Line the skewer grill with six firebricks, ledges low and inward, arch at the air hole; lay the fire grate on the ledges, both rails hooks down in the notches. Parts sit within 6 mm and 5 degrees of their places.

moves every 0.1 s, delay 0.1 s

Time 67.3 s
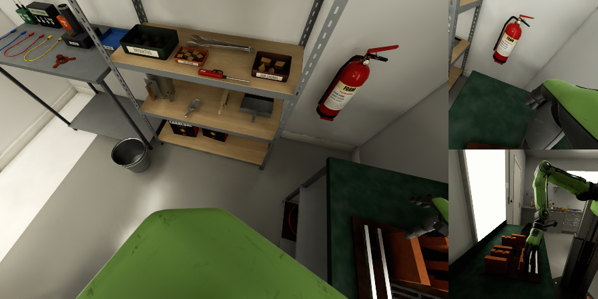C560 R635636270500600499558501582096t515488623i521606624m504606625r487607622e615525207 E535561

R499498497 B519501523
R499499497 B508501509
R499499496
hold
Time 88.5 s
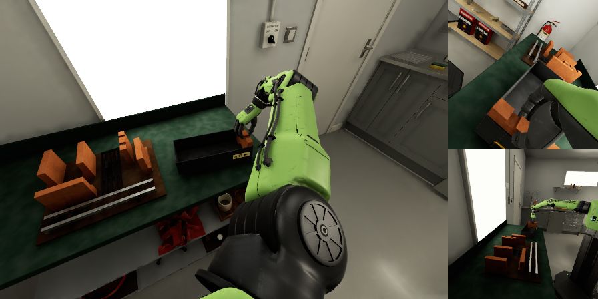C544 R523627403500600499409500458021t517530624i521567625m504564625r487562622e541552351 E440545

Rt499497500i500504500m500504500r500504500
Rt499491500i500508500m500508500r500510500
R500500500t499492500
R499500500i500502500m500504500
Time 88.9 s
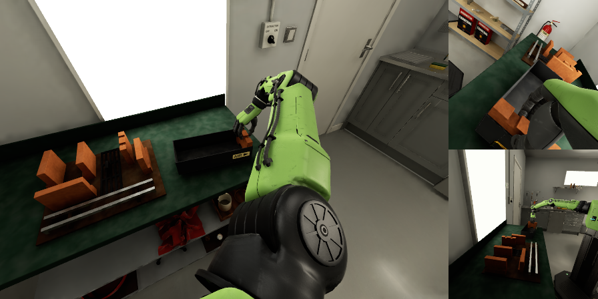C544 R523627403500600499409500458030t516526624i521572626m504570626r487568622e541552351 E440545

Ri500498500
hold
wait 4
R499500500
R500500500
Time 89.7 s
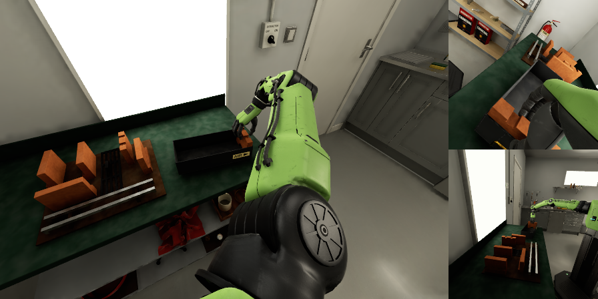C544 R523627403500600499409500458038t515520624i521573626m504574626r487574622e541552351 E440545

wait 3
R500497500
R500490500e500491500
R499483500e500482500
R499478499e500478500
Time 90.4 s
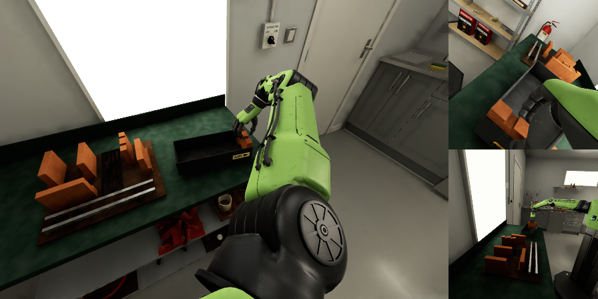C544 R523627403500600499409500458038t515520624i521573626m504574626r487574622e541553351 E440545

R500479499e500479500
R500484500e500482500
R500492500e501491500
hold
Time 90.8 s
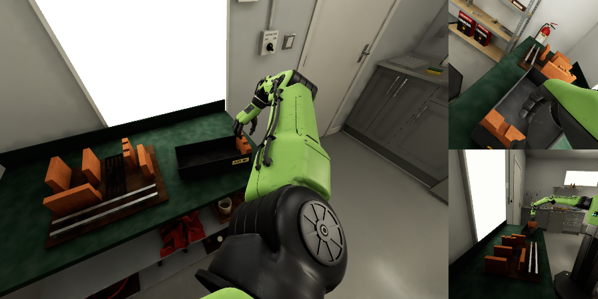C544 R523627403500600500409500458038t515520624i521573626m504574626r487574622e541553351 E440545

hold
R500500500
hold
B501500501
B505500508
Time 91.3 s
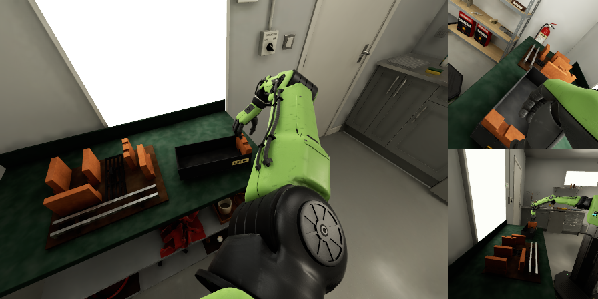C544 R523627403500600499409500458038t515520624i521573626m504574626r487574622e541552351 E440545

B512500521
R496500501 B522501534
B530501543
B536501549
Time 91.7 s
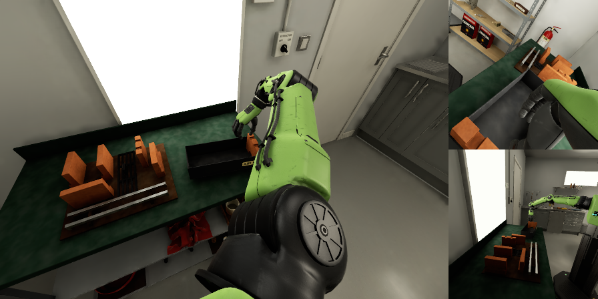C544 R522627403500600500409499458038t515520624i521573626m504574626r487574622e539552352 E440545

R498500500 B540501557
B541501563
R499499499 B540501564
B537501559
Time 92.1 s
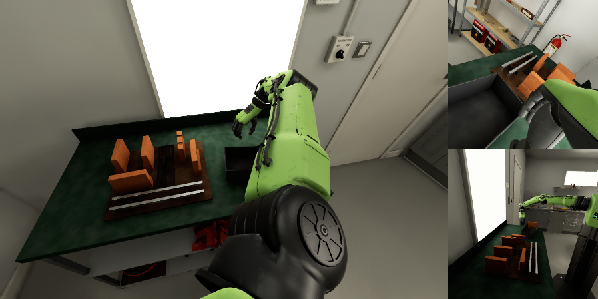C544 R523627403500600499409500458038t515520624i521573626m504574626r487574622e540552351 E440545

B532501551
B524500540
B515500525
R505499498 B507499512
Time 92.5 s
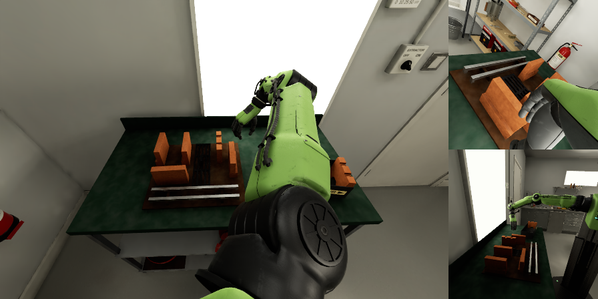C545 R523627403501600499409500458038t515520624i521573626m504574626r487574622e542552351 E440545

hold
hold
hold
hold
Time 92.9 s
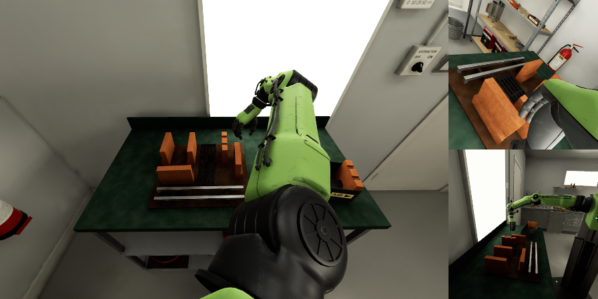C544 R523627403500600499409500458038t515520624i521573626m504574626r487574622e540552351 E440545

hold
hold
hold
hold
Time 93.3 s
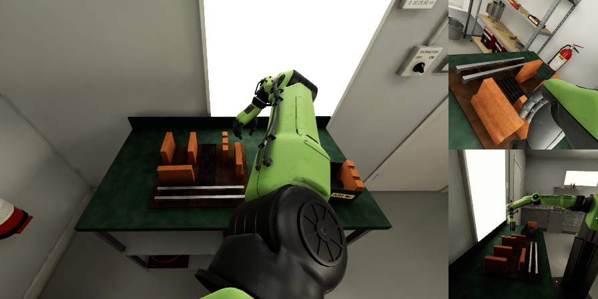C544 R523627403500600499409500458038t515520624i521573626m504574626r487574622e541552351 E440545

R493499501499503500500 B500500500
R486497503498506499500
R478494504497509498500
R472493505497511498500
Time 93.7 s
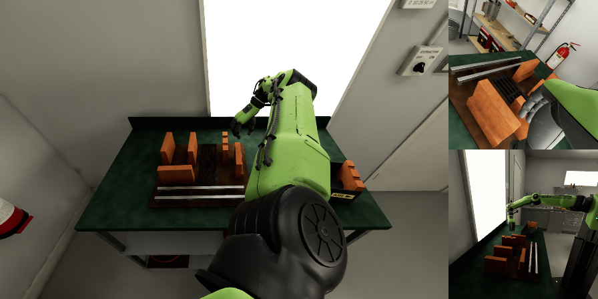C544 R520626403501600498407500462038t515520624i521573626m504574626r487574622e540551351 E440545

R470491505496513499500
R470490504496513500500
R474491503497511500500
R479492502497509500500
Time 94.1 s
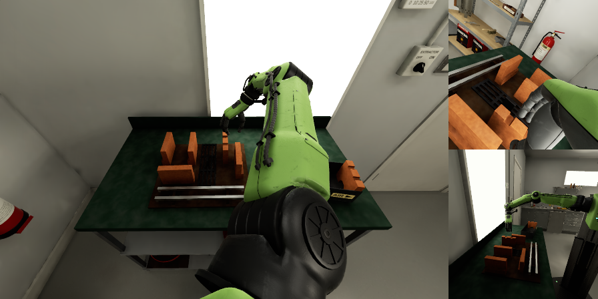C544 R508623405502600492402500480038t515520624i521573626m504574626r487574622e536548352 E440545

R485493501498507500500
R490495501499505500500
R494498500
R498499500
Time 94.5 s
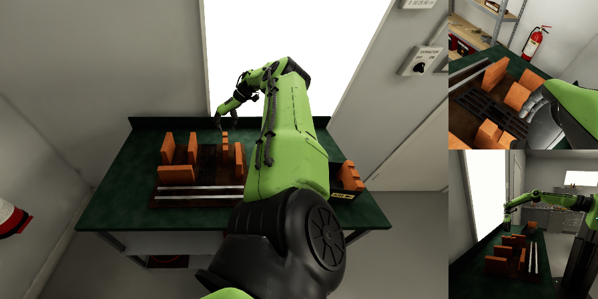C544 R501620406501599488400500490038t515520624i521573626m504574626r487574622e535545352 E440545

R500499500500500500500
hold
R500500499
R500505499e500505500
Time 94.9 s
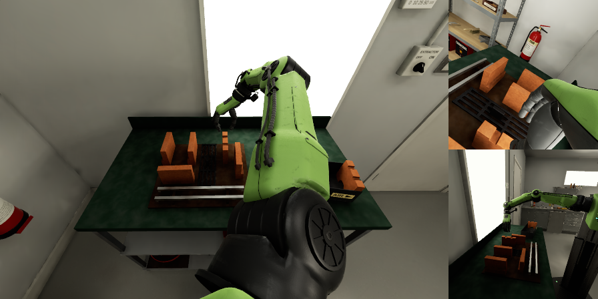C544 R500620406501599488400500491038t515520624i521573626m504574626r487574622e534545352 E440545

R500512500e500513500
R500520500e500520500
R500525501e501522500
R500527500e501523500
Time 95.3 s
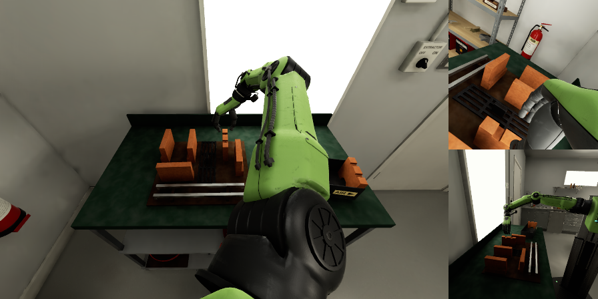C544 R500620406501599488400500491038t515520624i521573626m504574626r487574622e534544353 E440545

R500525500e501523500
R500523500e500522500
R500521501e500522500
R499516501e499521500
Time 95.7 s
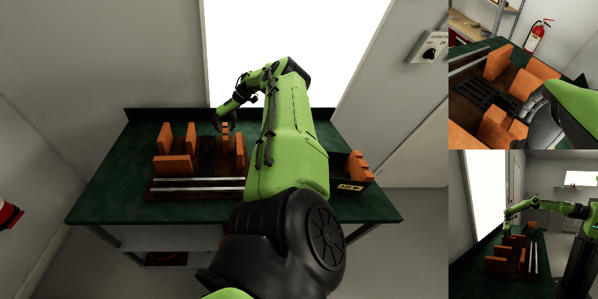C544 R500621406501599488400500491038t515520624i521573626m504574626r487574622e535544352 E440545

R499508500e499512500
Re500503500
R500499499
hold
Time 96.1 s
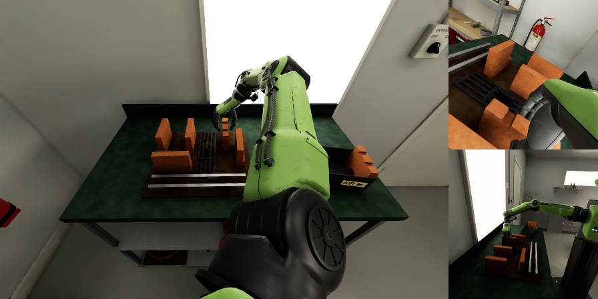C544 R500620406501599488400500491038t515520624i521573626m504574626r487574622e534545352 E440545

hold
Rt500501501i500497500m500498500r500498500
Rt500504501i500494500m500494500r500494500
Rt500505500i500494500
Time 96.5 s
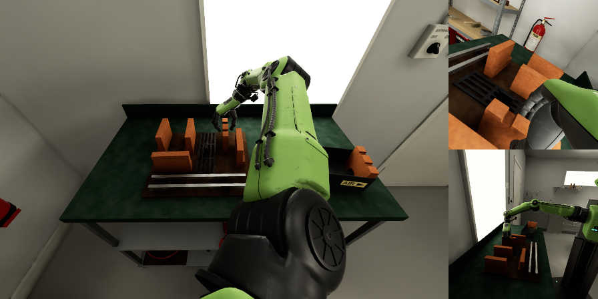C544 R500620406501599488400500491037t515520625i521571626m504572626r487573622e534545352 E440545

Rt500506500i500494500m500494500r500494500
Rt499506500i500494500m500494500r500494500
Ri500499500m500494500r500494500
Rt500501500m500494500r500494500
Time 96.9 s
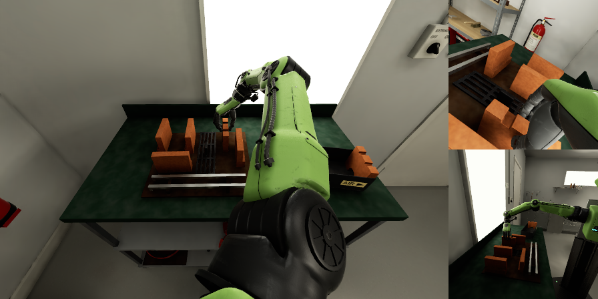C544 R500620406501599488400500491023t515527625i521565626m504564626r487564622e534545352 E440545

Rt500504499i500496499m500499499r500494500
Rt501516495i499489497m500496497r500496499
Rt502528490i499484495m500494497r501496498
Rt503533487i499482494m500492497r501494498
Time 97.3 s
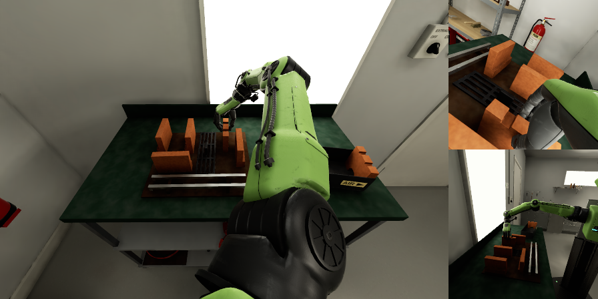C544 R500620406501599488400500491021t515528625i521564625m504563625r487560622e534545352 E440545

Rr501495498
Ri500481493m501492497
hold
hold
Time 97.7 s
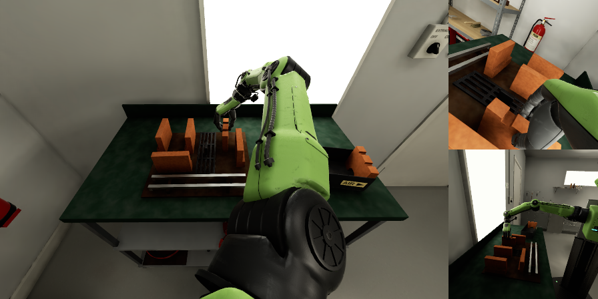C544 R500620406501599488400500491019t516529624i521564626m504562625r487560622e534545352 E440545

hold
hold
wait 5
Rt503530488i498485495
Ri498487496
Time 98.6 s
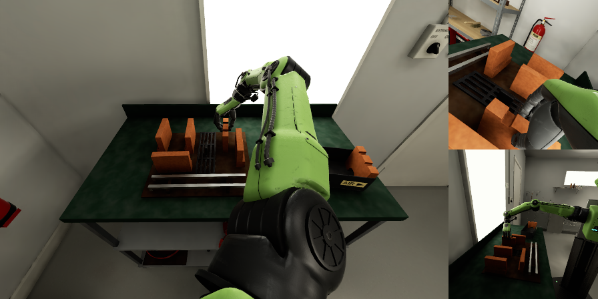C544 R500620406501599488400500491019t516529624i522563626m504562625r488560622e534545352 E440545

Rt502530488
Rt501530488
Rt500530488
Rt499530488
hold
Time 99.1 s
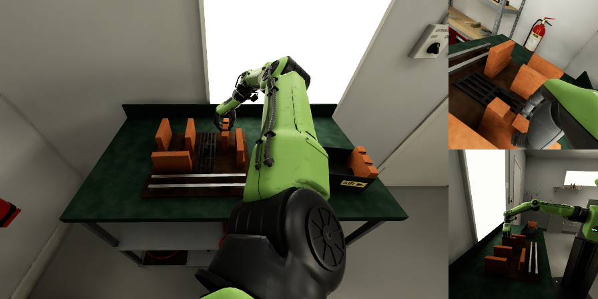C544 R500620406501599488400500491019t517530624i521565626m504562625r488560622e534545352 E440545

hold
hold
R500498500
R500493500e500494500
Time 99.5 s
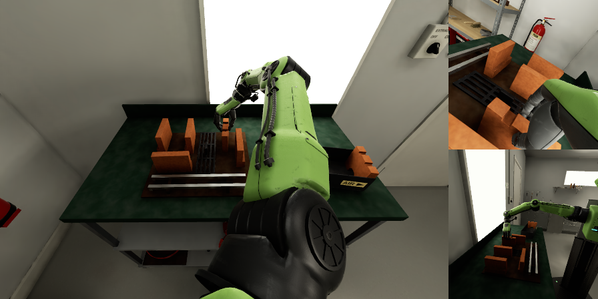C544 R500620406501599488400500491019t516530624i521564626m504563625r487560622e534545352 E440545

R500486500e500486500
R500479499e500480500
R500473498e499477500
R500470499e499476500
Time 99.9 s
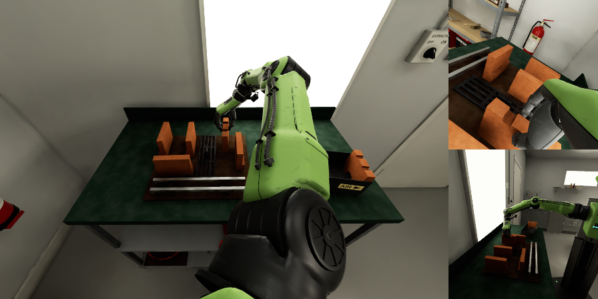C544 R500620406501599488400500491019t516530624i521565626m504563625r487560622e534546352 E440545

R499472499e499477500
R499475499e499478500
R500475498e500478500
R500476498e500478500
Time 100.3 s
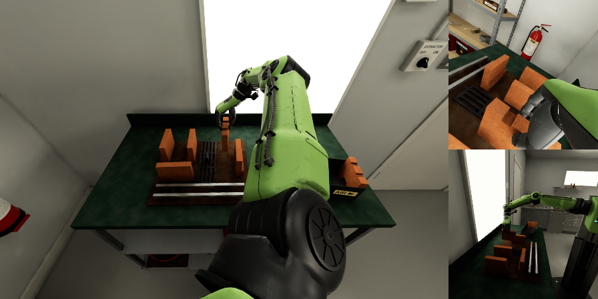C544 R500619406501599487400500490019t516530624i521565626m504563625r488560622e534546352 E440545

R500477498e500478500
R500476499e500478500
R500476499e500478500
R500479499e500478500
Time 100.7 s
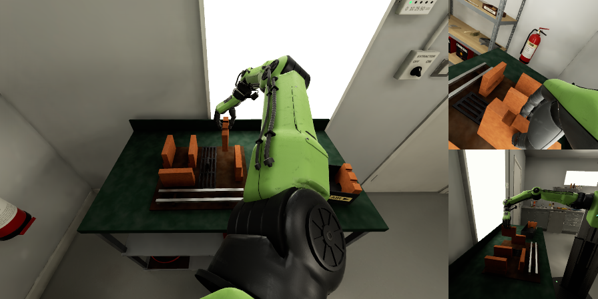C544 R500619406501599487400500491019t516530624i521565626m504563625r488560622e534546352 E440545

R500485498e501482500
hold
R500497500
hold
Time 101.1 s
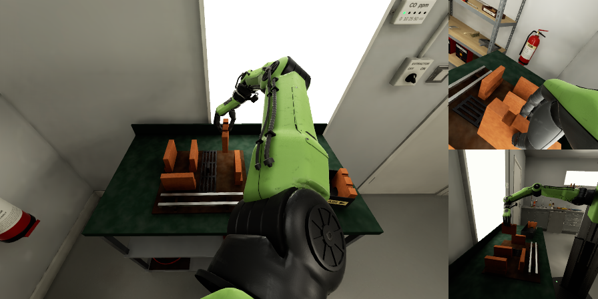C544 R500621406501599488400500491019t516530624i521565626m504563625r488560622e535545353 E440545

hold
hold
hold
B493500493
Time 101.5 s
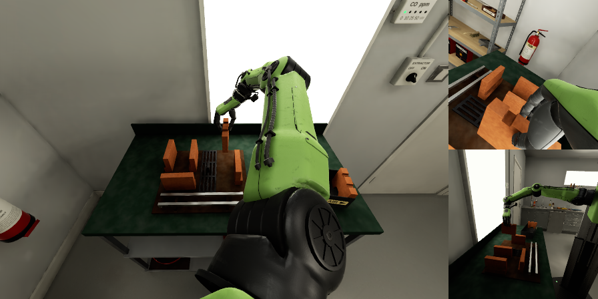C544 R500620406501599488400500491019t516530624i521565626m504563625r488560622e534545352 E440545

B480500480
R504498498 B465501464
B453502452
R508496496 B446503446
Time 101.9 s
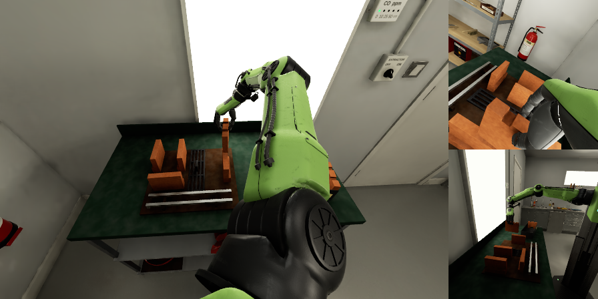C545 R501620405502599487400501491019t516530624i521565626m504563625r487560622e531545353 E440545

B445503446
R499498499 B450502452
B460502462
R495499500 B474501475
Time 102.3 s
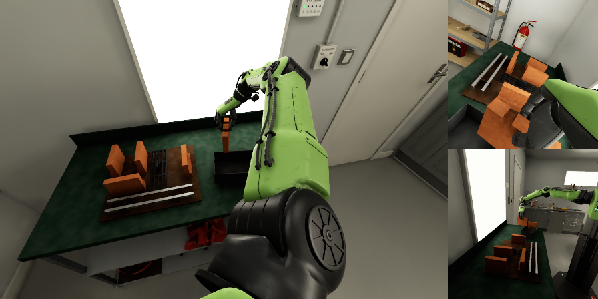C544 R500620406501599488400500491019t516530624i521565626m504563625r487560622e530545354 E440545

R495499501 B490500491
R493500501
hold
hold
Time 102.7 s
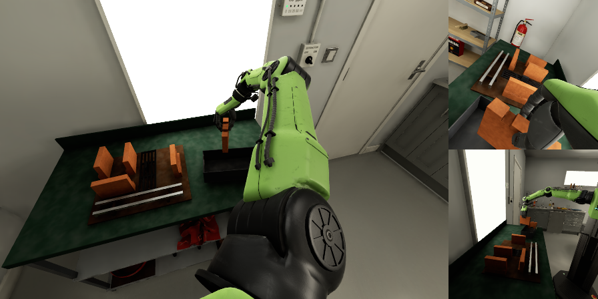C544 R500620406501599488400500491019t516530624i521565626m504563625r487560622e535545352 E440545

hold
hold
hold
hold
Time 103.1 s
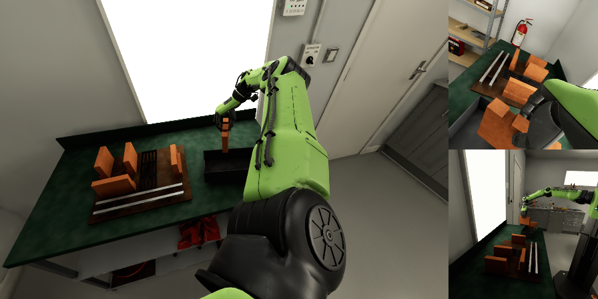C544 R500620406501599488400500491019t516530624i521565626m504563625r487560622e534545353 E440545

hold
hold
R492499494499498500500
R481499487498497501500
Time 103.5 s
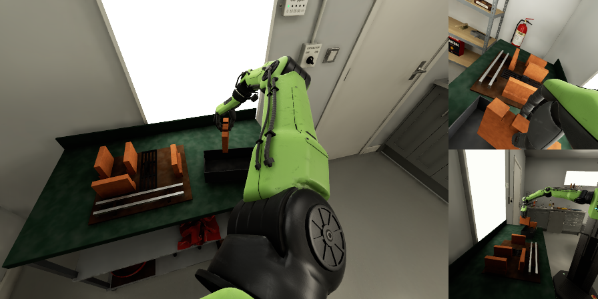C544 R500620405501599488400500490019t516530624i521565626m504563625r487560622e534545352 E440545

R469499480496495501500
R464499474496493501500
R467499473496493501500
R475499476496495501500
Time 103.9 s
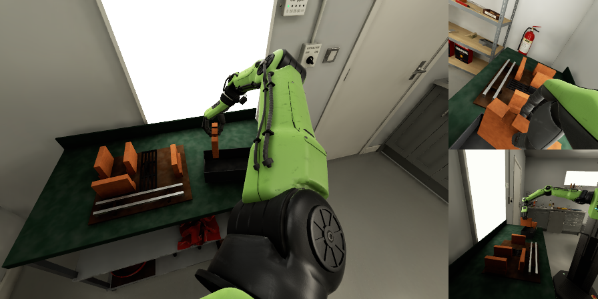C544 R487621396501598482402498482019t516530624i521565626m504563625r487560622e531542353 E440545

R483498482497496501500
R489499487498497501500
R495499493
hold
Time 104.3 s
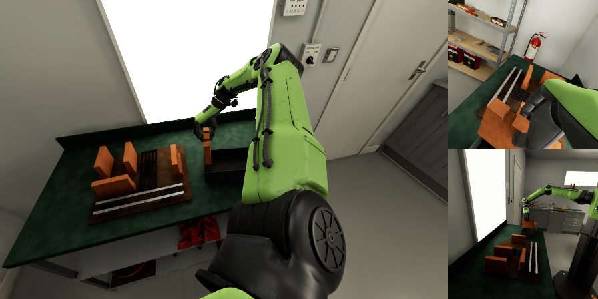C544 R480621389502598479403496477019t516530624i521565626m504563625r487560622e529539353 E440545

hold
R500499500
R500504500e500505500
R500512499e500513500
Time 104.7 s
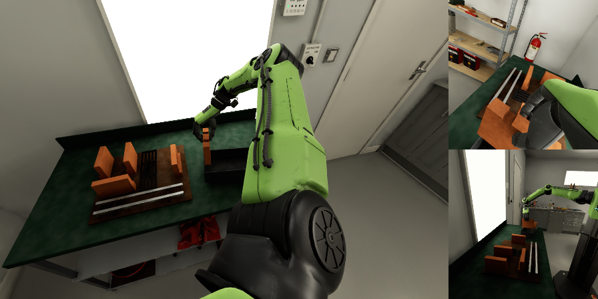C544 R480621389501598479403496477019t516530624i521565626m504563625r487560622e529539353 E440545

R500519500e500519500
R499521501e500521500
R499519501e500522500
R499512500e500515500
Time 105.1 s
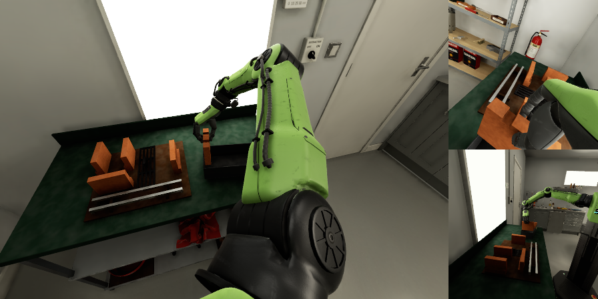C544 R480621389501598478403496477019t516530624i521565626m504563625r487560622e529538352 E440545

hold
hold
hold
hold
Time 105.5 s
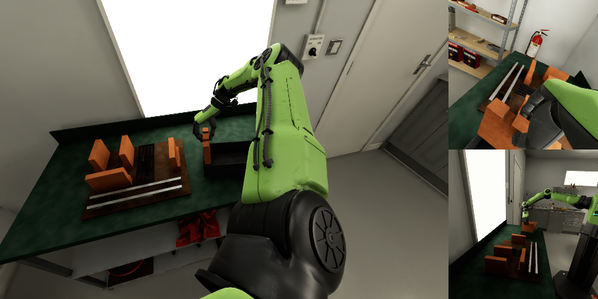C544 R480620389501598478403496477019t516530624i521565626m504563625r487560622e529539353 E440545

hold
R500500502501501500500
R500500503501502499500
R500500502501501500500
R499500499502499501500
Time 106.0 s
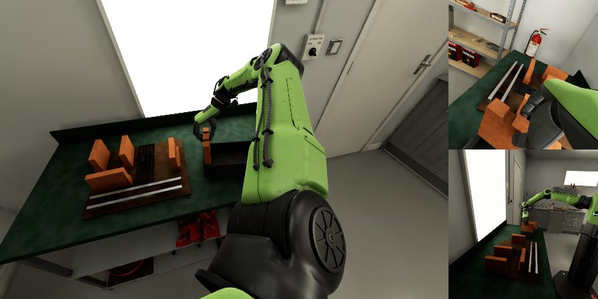C544 R480621390501598479403497478019t516530624i521565626m504563625r487560622e529539353 E440545

R499502498502498501500
R500505498502499501500
R501508497502500501500
R500510497502500500500
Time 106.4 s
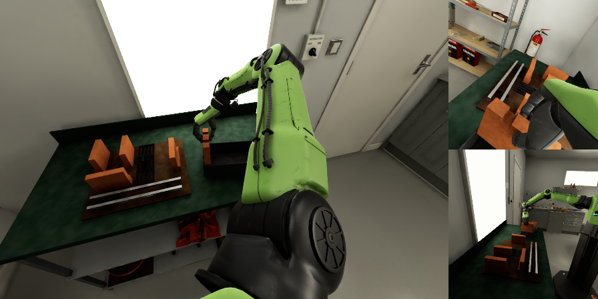C544 R480622390500598481403496476019t516530624i521565626m504563625r487560622e529539353 E440545

R500511497503500500500
R499509497
R499504498501500500500
R499500499501500500500
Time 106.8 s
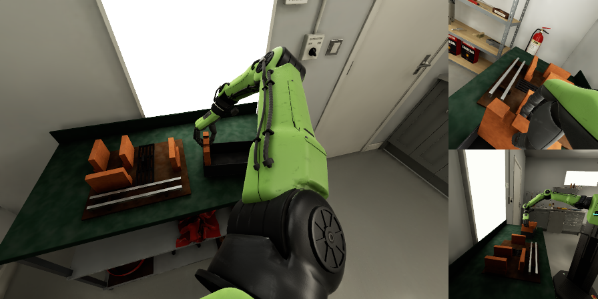C544 R480627388500599484403496476019t516530624i521565626m504563625r487560622e530541353 E440545

hold
hold
R500500500
R500504500e500505500
R500512499e500513500
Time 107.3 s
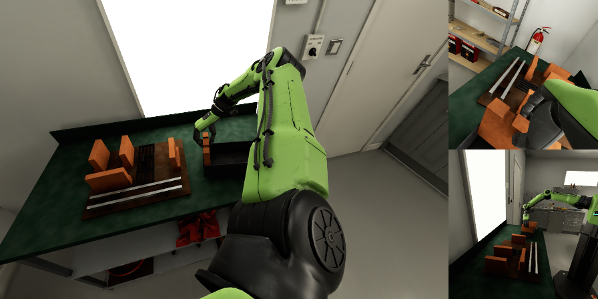C544 R479627388500599485403496476019t516530624i521565626m504563625r487560622e530541353 E440545

R500519500e500519500
R499522501e500522500
R499520501e499522500
R499513500e499515500
